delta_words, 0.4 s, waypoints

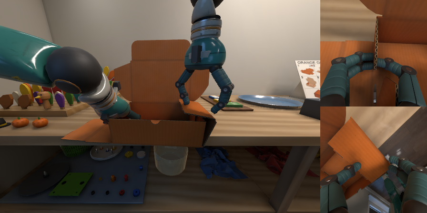R 104 76 274, 5 100 6, 74 0 -67, 62, tips 0 -37 141, 12 42 144, -12 42 144. L -120 166 346, 7 72 69, 100 -1 -9, 0, tips 0 9 128, 12 -6 129, -12 -6 129. Base. Head 0 17. Camera 1078, 0 29 96, 100 0 0

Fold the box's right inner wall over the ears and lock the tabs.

R right 9 down 8 away 31 tipaway 10 ccw 22 tipleft 5 open 4t500496502i500500501m500500501 L left 2 down 12 away 1 tipnear 1t500483488i500513492m500514493 B500500499 E501500
